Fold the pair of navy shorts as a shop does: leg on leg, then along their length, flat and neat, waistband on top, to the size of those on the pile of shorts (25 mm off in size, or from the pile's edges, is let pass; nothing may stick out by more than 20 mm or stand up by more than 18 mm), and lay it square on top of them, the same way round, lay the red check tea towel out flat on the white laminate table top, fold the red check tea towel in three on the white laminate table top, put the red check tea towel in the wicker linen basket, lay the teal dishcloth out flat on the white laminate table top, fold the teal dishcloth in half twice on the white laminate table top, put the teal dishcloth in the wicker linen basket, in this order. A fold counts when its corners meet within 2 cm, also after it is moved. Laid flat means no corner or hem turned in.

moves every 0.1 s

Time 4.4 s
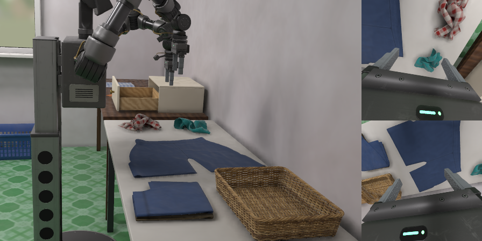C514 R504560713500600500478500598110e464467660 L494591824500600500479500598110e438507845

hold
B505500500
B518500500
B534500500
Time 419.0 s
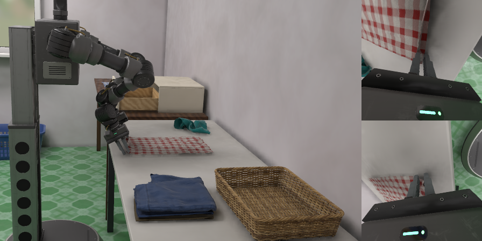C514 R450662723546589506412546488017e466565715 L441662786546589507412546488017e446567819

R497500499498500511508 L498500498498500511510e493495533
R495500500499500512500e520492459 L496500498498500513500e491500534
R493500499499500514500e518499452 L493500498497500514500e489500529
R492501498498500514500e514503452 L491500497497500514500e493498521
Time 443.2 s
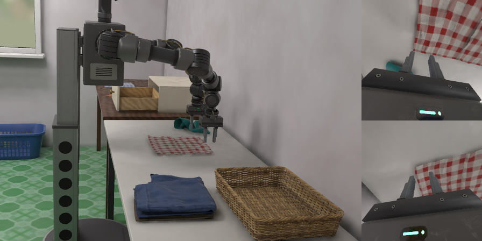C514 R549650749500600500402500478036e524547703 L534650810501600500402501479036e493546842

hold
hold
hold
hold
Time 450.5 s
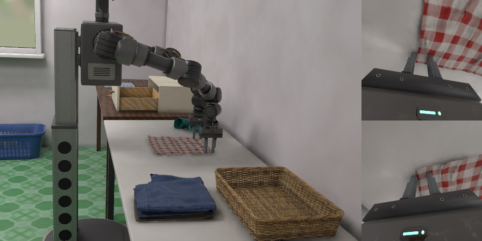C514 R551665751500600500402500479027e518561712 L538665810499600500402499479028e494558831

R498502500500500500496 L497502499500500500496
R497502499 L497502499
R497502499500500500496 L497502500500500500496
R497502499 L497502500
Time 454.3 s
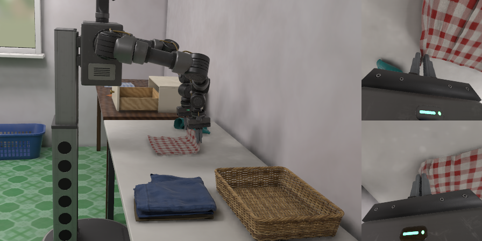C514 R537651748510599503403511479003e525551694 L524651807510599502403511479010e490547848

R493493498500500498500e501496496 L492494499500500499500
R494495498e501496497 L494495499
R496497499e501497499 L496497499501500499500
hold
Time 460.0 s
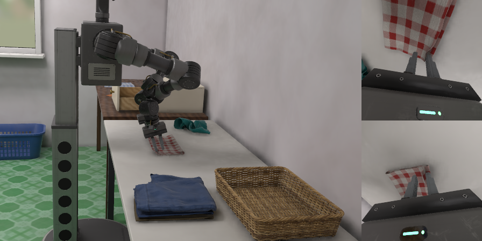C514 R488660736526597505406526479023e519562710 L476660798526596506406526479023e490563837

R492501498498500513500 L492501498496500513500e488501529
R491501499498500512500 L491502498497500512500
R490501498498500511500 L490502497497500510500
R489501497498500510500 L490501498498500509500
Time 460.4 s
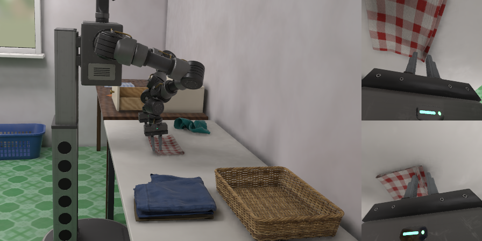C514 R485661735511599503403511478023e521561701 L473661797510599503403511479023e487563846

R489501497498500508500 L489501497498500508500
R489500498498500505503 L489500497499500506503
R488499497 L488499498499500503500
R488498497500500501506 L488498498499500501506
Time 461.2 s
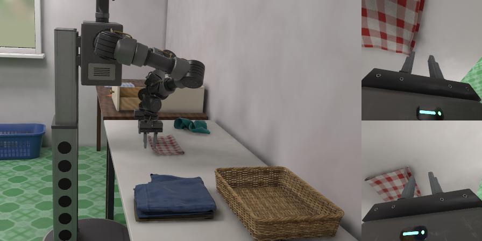C514 R476656733500600500402500478035e522559703 L464656795500600500402500478035e488562845

R499477500 L499477500
R500478500 L500478500
R501486500 L501486500
hold
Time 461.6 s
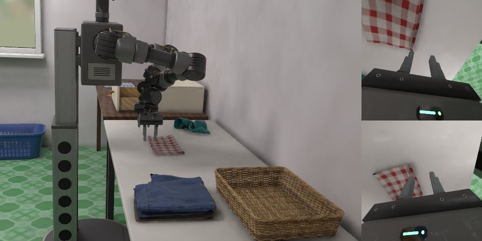C514 R476648733500600500402500478040e523552705 L463648795500600500402500478040e491555844

hold
hold
hold
R504500500500500500497 L501501498
R509501501500500500494 L503502497
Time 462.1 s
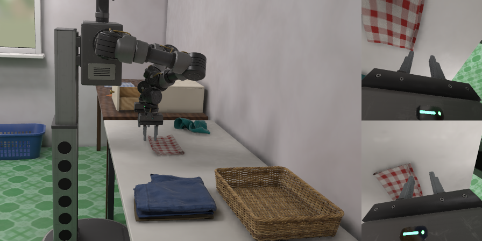C514 R477648733500600500402500478037e523552704 L464648795500600500402500478040e491555844

R515502501500500501495 L505503497
R518503501500500501494 L506503498500500500503
R522504502500500501500 L506503498
R522506503500500501494 L506504497500500500504
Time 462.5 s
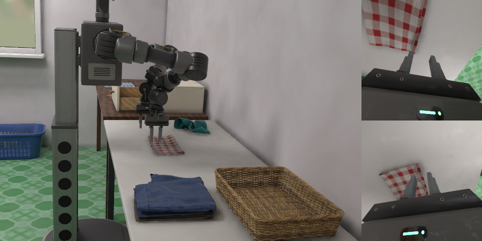C514 R483649734499600500402499478028e525551698 L466649794500600500402500478041e491555844

R522509502500500501500 L507505497
R519511501499500501494 L507505497
R514513501 L507504497
R508514501500500501495e499506497 L507504496
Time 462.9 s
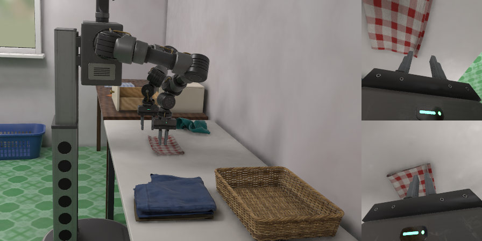C514 R492654735497600499402497478016e525552693 L469651792500600500402500478044e490556843

R504516501 L507504496
R501516500500500500497 L506504497500500500503
R500517500 L506504498
R500515500 L506504498
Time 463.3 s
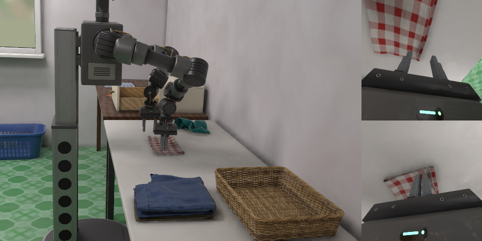C514 R493661735496600499402496478005e524557693 L472653791500600500402500478047e490557842

R500513500 L505503498
R499509500500500500505 L504502498
R498504500 L502501498
R497502500500500500509
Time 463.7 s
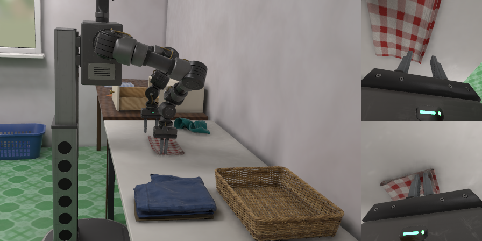C514 R493664735496600499402496478010e523560693 L473654790500600500402500478047e490558842

R497502499
R497502499500500501507
R496502499
R495502499501500500507
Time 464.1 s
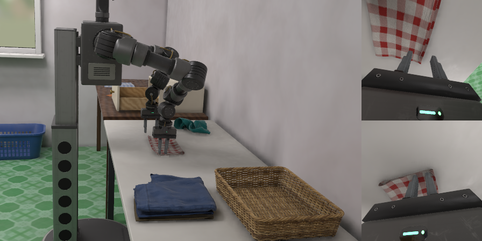C514 R492664734496600499402496478020e523560693 L473654790500600500402500478047e490558842

R495502499
R496502499500501500505
R496502499
R496502499500500500506
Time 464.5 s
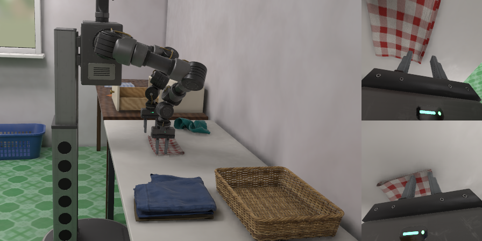C514 R490664734497600499402497479031e523561693 L473654790500600500402500478047e490558842

R495502498
R496502498500500500505
R496502498
R496502499500500500506
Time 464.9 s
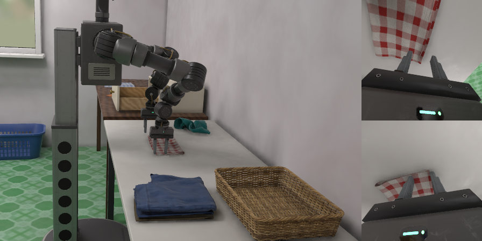C514 R489664734498600500402498479042e522561693 L473654790500600500402500478047e490558842

R496502499
R497501499
R497498499
R498494499
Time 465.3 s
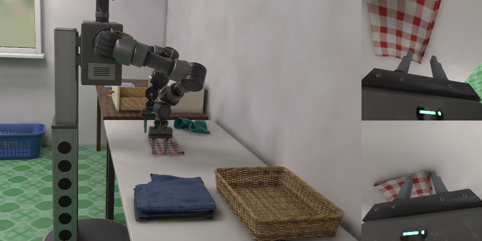C514 R488664734498600500402498479048e522562694 L473654790500600500402500478047e490558842

R499488500 L500500500
R499483501e504485504
R497482505500500499500
R495484510500500498500
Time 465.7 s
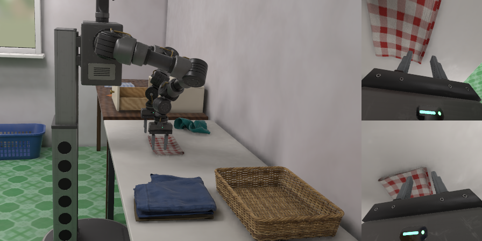C514 R488659734498600500402498479048e524557695 L473654790500600500402500478047e490558842

R492488516
R491493517
R494497511
hold
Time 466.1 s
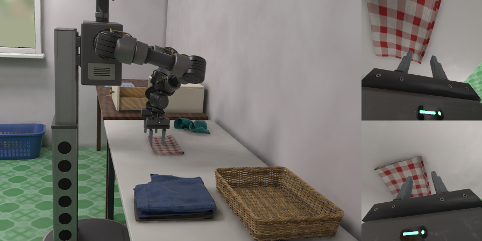C514 R484654740500600500402500479048e523555703 L473654790500600500402500478047e490558842

hold
hold
R501511500 L500510500
R501521501 L501521501
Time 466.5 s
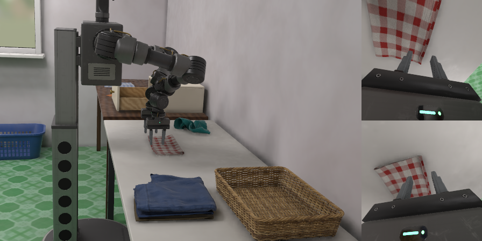C514 R484656740500600500402500479048e522556703 L473656790500600500402500479047e490559842

R501525500500500498500 L501526501500500498500
R500523500501500497495 L501523501500500497496
R501514500 L501514500
R502505500 L501505500501500499495
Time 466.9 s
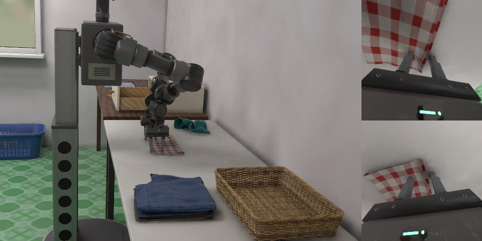C514 R485664740502600500402502478044e520564702 L474664790502600500402502479044e487566842

R502501501500500499495 L502501500500500499495
R503501501 L503501500e502496499
R503501501500500500495 L503501501500500500495e502497499
R503501501 L503501501
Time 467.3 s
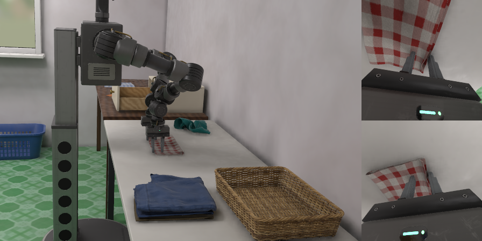C514 R486665741504600501402504478033e520563703 L475665790504600501402504479033e488565842

R503501500500500500495 L503501501500500500495
R503501500e501497501 L503501501
R503501501500500500495 L503501501500500500495
R503501501 L503501501
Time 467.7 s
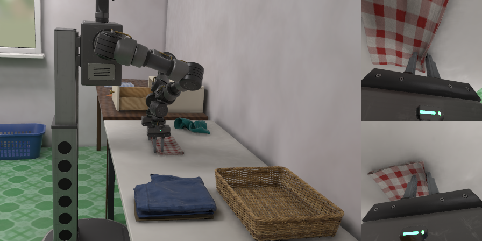C514 R487665741504600501402504479024e521563703 L476665790504600501402504479023e488565842

R503501500500500500495 L503501501500500500495
R504501500 L503501501
R504501500500500500495 L503501501500500500495
R504501500 L503501501
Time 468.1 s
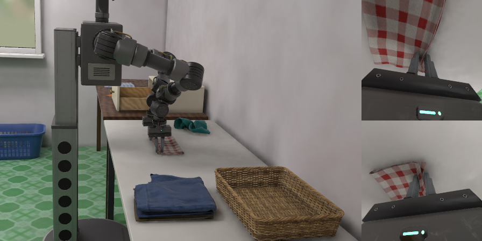C514 R488665741504600501402504479015e521562702 L477665791504600501402504479016e488565842

R503501500500500500495 L504501501500500500495
R504501500 L504501501
R503501500500500500497 L503501501501500500496
hold
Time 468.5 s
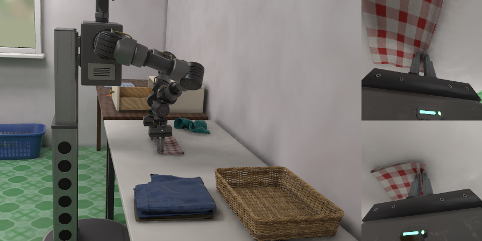C514 R489664742504600501402504478008e521562702 L478664791504600501402504479010e488564842

hold
R501501500499500500497 L501501501500499500497
hold
R501502500500500500500 L501502501500500500500
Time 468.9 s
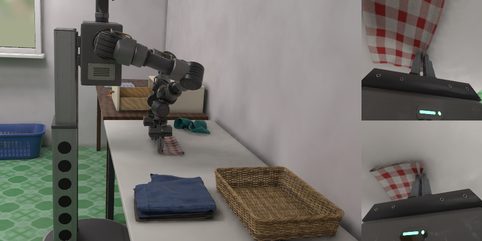C514 R489664742504600501402504478004e521562703 L478664791504600501403504478008e488564842

hold
R501501499500500500497 L500502501500500500497
hold
hold
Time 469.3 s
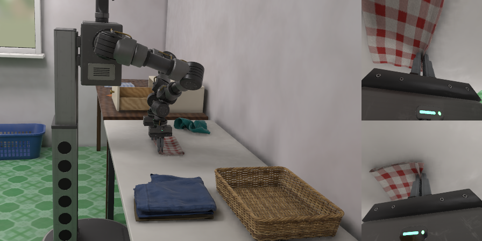C514 R489664742504600501402504478003e521562702 L478664791505600500402505479007e488564843

R502498500500500500504 L502499502
R503495500 L503496502
R504492500 L503493502
R504489500 L503490501501500501500
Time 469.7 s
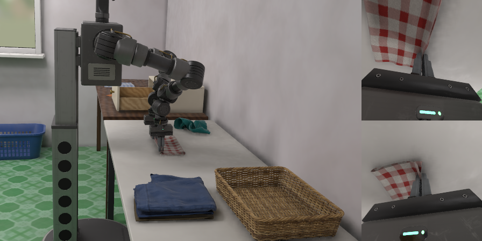C514 R490663742504600501402505478003e521560702 L479662791505600501402505478003e489563843

R503488501499500501500 L503489501500500501497
R503488501 L503488500
R502490501 L503489501
R502492500 L502492501500500501504
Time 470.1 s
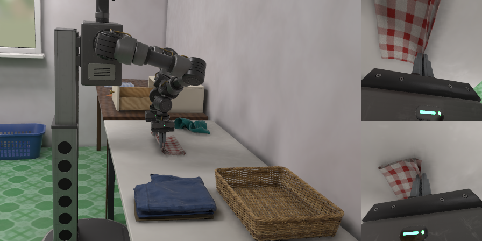C514 R491658742504600501402504478003e523556702 L480658792504600500402504478003e490559844

R502495500 L501496500
hold
hold
hold
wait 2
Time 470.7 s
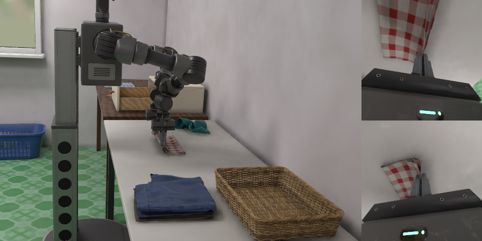C514 R492656742504600501402504478003e523555702 L481657792503600500402503478003e490558844

R502497500 L502496501501500499500
R505493501501500499500 L505493501501500498500
R507491502501500498500 L507490501501500498500
R508490502501500497500 L508489502500500498500
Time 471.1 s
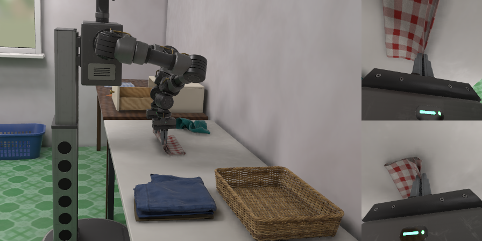C514 R494654742505600501403505478003e523553701 L482654792505600501402505478003e491556843

R509487502500500497500 L509488503500500497500
R509486502500500497500e502484504 L510487503501500497500
R510485503501500497500 L511485502501500497500
R511484502501500496500 L511483502501500496500
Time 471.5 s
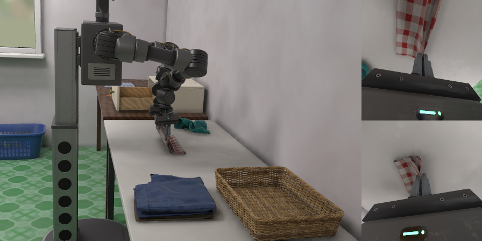C514 R498648744509600502403510478003e524547702 L487648793509600502403509479003e491550844

R512482502501500496500 L511482502501500496500
R511481503501500496500 L511481503501500496500
R512480503501500496500 L511481503501500496500
R512480503500500496500 L512480503501500496500
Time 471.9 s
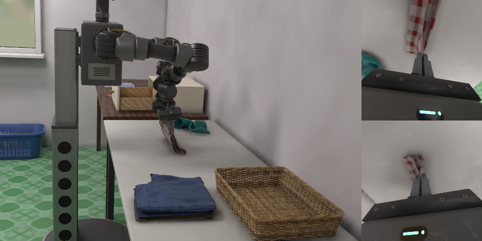C514 R502640744515599504404516478003e525540702 L492640794515599503404516479003e492543844

R512479503501500496500 L512479503501500496500
R511478503501500496500 L512478503501500496500
R511478502501500495500 L511477502502500495500e504476496
R510478502501500495500 L510477502502500495500e503471491
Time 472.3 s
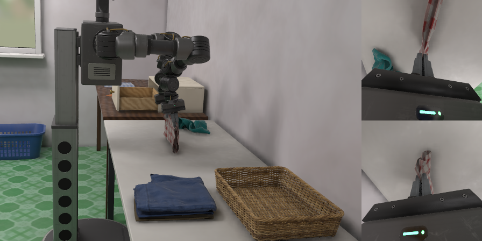C514 R508631746522598505405522479003e525532702 L497631795521598505405522479003e493535844

R507478501501500496500 L508478501501500496500e503468490
R505478501501500497500 L505479501501500497500e501471493
R505478501500500497500 L504478501501500497500e499475497
R504478501500500497500e496476504 L504478501501500497500e499479497
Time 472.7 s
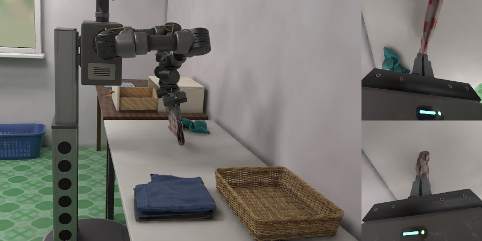C514 R510622746527596506406527479003e525523702 L499622796527596506406527480003e494522841

R503479501500500497500e495472506 L503479501501500497500e498481499
R503480501501500497500e493469506 L502480501e497481499
R502482500e493474504 L502481501500500498500e496481499
R501483500500500498500 L502483500500500497500e497478495
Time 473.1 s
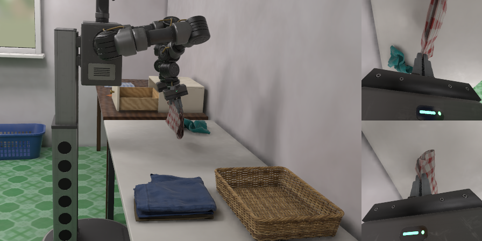C514 R512613746530595507407531479003e522512704 L501613796530595507407531480003e492514840

R501484501 L502484500e496476493
R501485500501500498500 L501486500501500499500e496478493
R501487499 L501488500501500499500e497484495
R501490500500500499500 L500490500
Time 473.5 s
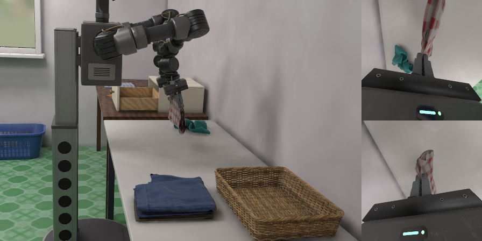C514 R512607746533594508408533479003e521506704 L501608796532594507408533480003e491505838

R500494501 L500494500500500499500
R500498501
hold
hold
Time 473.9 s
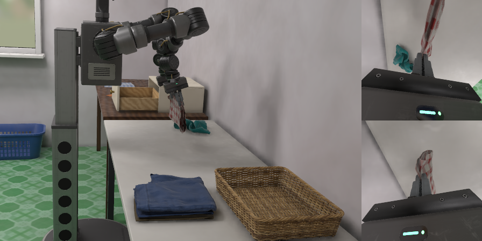C514 R512605747533594507408534479003e520504704 L501605796533594507408534480003e491504838

hold
hold
hold
hold
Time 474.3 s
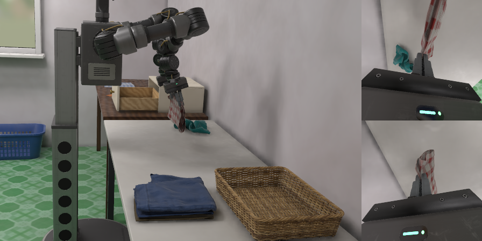C514 R512605747533594507408534479003e520504704 L501605796533594507408534480003e491504838

hold
hold
hold
B500500499
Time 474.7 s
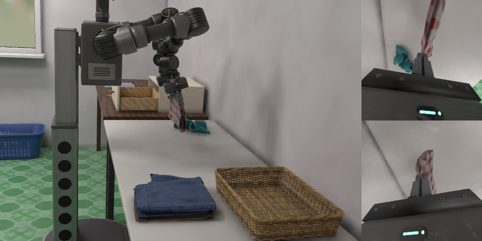C514 R512605747533594507408534479003e520504704 L501605796533594507408534480003e491504838

B500500494
B500500485
B500500475
R500500498 B500500467
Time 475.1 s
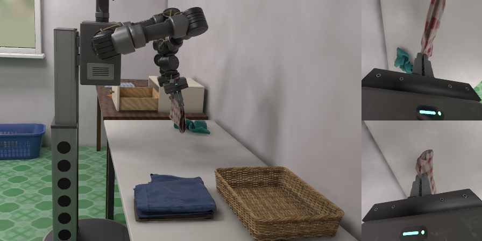C514 R512605743533594506407534483003e519504700 L503606792534594506407534484003e494504834

L500499498 B500500460
R500500498 B500500452
R500500499500501499500 L500499499 B500500444
B500500439
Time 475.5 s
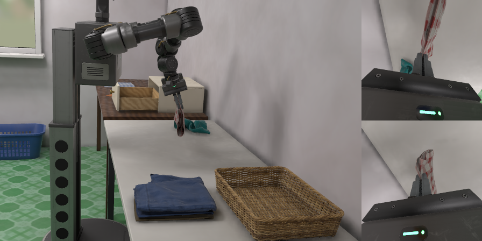C514 R511605729534594502406534494003e512504684 L508605780534594502406534494003e506504820

L500500499 B500500432
B500500427
R499499499 B500500423
B500500421
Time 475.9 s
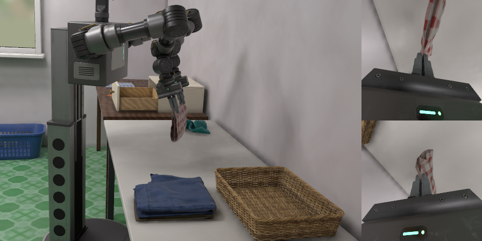C514 R505605703534594493408534517003e497504662 L514605753533594494407534517003e520504796

B500500419
B500500418
B500500416
B500500418
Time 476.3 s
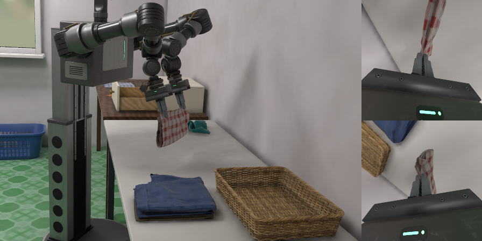C514 R494605682532594486413534536003e474504641 L514605729531594487413534536003e529504765

B500500419
B500500422
B500500424
B500500429
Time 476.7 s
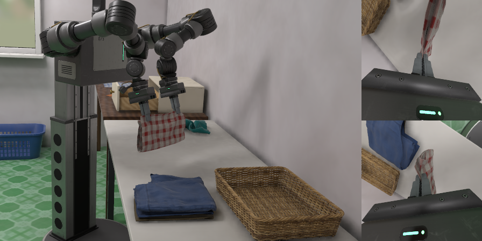C514 R475605660527594479426534558003e448504627 L506605700527594479426534558003e531504735

R500500500 B500500435
B500500441
B500500447
B500500455
